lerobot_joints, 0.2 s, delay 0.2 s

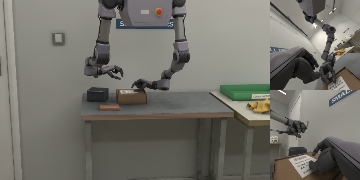R joints -16 4 76 109 -54 -88, 308 -48 88, 20 79 -58, 78 22 58, 6, tips 20 34 123, 22 66 125, 5 44 74, -11 40 66, -27 38 60. L joints 3 5 79 91 -103 -102, 320 54 184, -13 -77 -63, 18 60 -78, 13, tips 15 -33 125, 22 -60 125, 5 -61 125, -11 -40 66, -27 -37 59. Torso joints 754. Base. Camera -2149 840 671, 92 -33 -22, -34 -94 1
{"right_j1.pos": -16.1, "right_j2.pos": 3.5, "right_j3.pos": 76.0, "right_j4.pos": 109.4, "right_j5.pos": -53.7, "right_j6.pos": -87.6, "right_grip.pos": 7, "right_thumb_x.pos": 19.7, "right_thumb_y.pos": 33.6, "right_thumb_z.pos": 122.5, "right_index_x.pos": 22.2, "right_index_y.pos": 66.0, "right_index_z.pos": 125.3, "right_middle_x.pos": 5.0, "right_middle_y.pos": 43.7, "right_middle_z.pos": 74.0, "right_ring_x.pos": -11.3, "right_ring_y.pos": 40.4, "right_ring_z.pos": 66.4, "right_little_x.pos": -27.1, "right_little_y.pos": 37.7, "right_little_z.pos": 59.8, "left_j1.pos": 2.7, "left_j2.pos": 4.9, "left_j3.pos": 79.0, "left_j4.pos": 91.1, "left_j5.pos": -102.9, "left_j6.pos": -102.5, "left_grip.pos": 13, "left_thumb_x.pos": 15.0, "left_thumb_y.pos": -32.8, "left_thumb_z.pos": 124.6, "left_index_x.pos": 21.6, "left_index_y.pos": -60.3, "left_index_z.pos": 124.8, "left_middle_x.pos": 5.0, "left_middle_y.pos": -60.7, "left_middle_z.pos": 125.3, "left_ring_x.pos": -11.3, "left_ring_y.pos": -40.0, "left_ring_z.pos": 65.7, "left_little_x.pos": -27.0, "left_little_y.pos": -37.2, "left_little_z.pos": 59.4, "t1.pos": 753.8, "forward.pos": 0.0, "left.pos": 0.0, "turn_left.pos": 0.0}

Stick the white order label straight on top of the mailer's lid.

{"right_j1.pos": -16.5, "right_j2.pos": 3.4, "right_j3.pos": 76.5, "right_j4.pos": 109.0, "right_j5.pos": -53.4, "right_j6.pos": -87.4, "right_grip.pos": 19, "right_thumb_x.pos": 10.8, "right_thumb_y.pos": 21.1, "right_thumb_z.pos": 125.5, "right_index_x.pos": 21.8, "right_index_y.pos": 66.1, "right_index_z.pos": 125.3, "right_middle_x.pos": 5.0, "right_middle_y.pos": 43.8, "right_middle_z.pos": 74.4, "right_ring_x.pos": -11.3, "right_ring_y.pos": 40.4, "right_ring_z.pos": 66.5, "right_little_x.pos": -27.0, "right_little_y.pos": 37.5, "right_little_z.pos": 60.1, "left_j1.pos": 2.7, "left_j2.pos": 4.9, "left_j3.pos": 79.2, "left_j4.pos": 91.1, "left_j5.pos": -102.9, "left_j6.pos": -102.4, "left_grip.pos": 13, "left_thumb_x.pos": 15.0, "left_thumb_y.pos": -33.1, "left_thumb_z.pos": 124.1, "left_index_x.pos": 21.9, "left_index_y.pos": -60.0, "left_index_z.pos": 124.8, "left_middle_x.pos": 5.0, "left_middle_y.pos": -60.4, "left_middle_z.pos": 125.3, "left_ring_x.pos": -11.5, "left_ring_y.pos": -40.6, "left_ring_z.pos": 65.2, "left_little_x.pos": -27.3, "left_little_y.pos": -37.6, "left_little_z.pos": 58.8, "t1.pos": 753.1, "forward.pos": 0.1, "left.pos": 0.1, "turn_left.pos": 0.0}
